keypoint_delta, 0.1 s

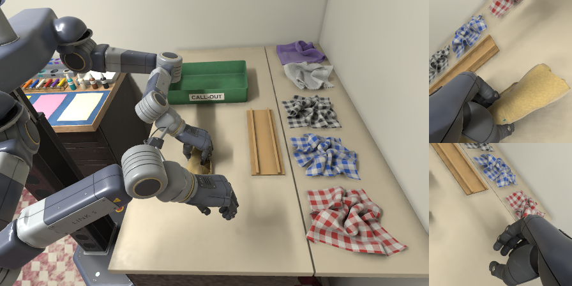R -38 533 336, 0 100 0, 92 0 38, 17, tips 15 31 124, 21 63 125, 4 62 126, -13 63 122, -28 64 109. L -86 627 563, 0 100 0, -100 0 6, 6, tips 17 -24 124, 24 -47 125, 4 -44 124, -12 -53 120, -28 -51 109. Base. Camera 641, -5 70 72, 100 7 0

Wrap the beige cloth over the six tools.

R500500500496500498505500502t500500500i500500500m500500500r500500500l500500500 L500501500507501500495501501t501475493i495511495m501503499r500500501l501502499 B500500500
